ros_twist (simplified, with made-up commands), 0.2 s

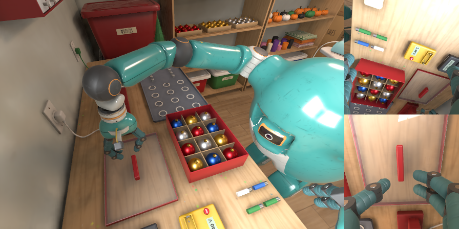R 627 -53 129, 1 0 -100, 100 2 1, 32, tips 0 -25 145, 12 24 147, -12 24 147. L 370 252 221, 9 -24 -97, 95 33 1, 126, tips 0 75 145, 12 -74 147, -12 -74 147. Base. Camera 570 253 534, -20 -70 -69, -95 30 -4

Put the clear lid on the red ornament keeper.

right_twist: {linear: {x: -0.002, y: 0.003, z: -0.158}, angular: {x: 0.00, y: 0.00, z: 0.00}}
right_gripper: {position: 0.032}
right_thumb: {thumb_x: 0.000, thumb_y: 0.000, thumb_z: 0.000}
right_index: {index_x: 0.000, index_y: 0.000, index_z: 0.000}
right_middle: {middle_x: 0.000, middle_y: 0.000, middle_z: 0.000}
left_twist: {linear: {x: 0.000, y: 0.000, z: 0.000}, angular: {x: 0.00, y: 0.00, z: 0.00}}
left_gripper: {position: 0.126}
left_thumb: {thumb_x: 0.000, thumb_y: 0.000, thumb_z: 0.000}
left_index: {index_x: 0.000, index_y: 0.000, index_z: 0.000}
left_middle: {middle_x: 0.000, middle_y: 0.000, middle_z: 0.000}
cmd_vel: {linear: {x: 0.000, y: 0.000}, angular: {z: 0.00}}
